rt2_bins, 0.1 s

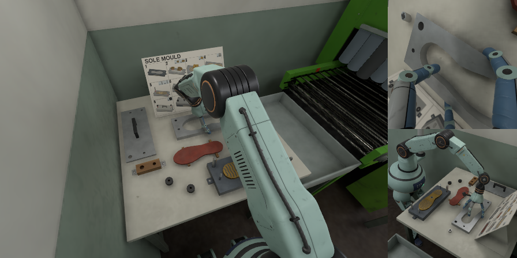R 606 -83 877, 0 -46 -89, 2 89 -46, 110, tips 0 -36 148, 72 27 146, -70 28 147. Base. Head -19 50. Camera 45 186 1526, 61 -21 -76, -32 -95 0

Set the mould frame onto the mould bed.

0 128 128 128 128 128 128 85 128 129 127 128 128 128 128 128 128 128 128 128 128 128
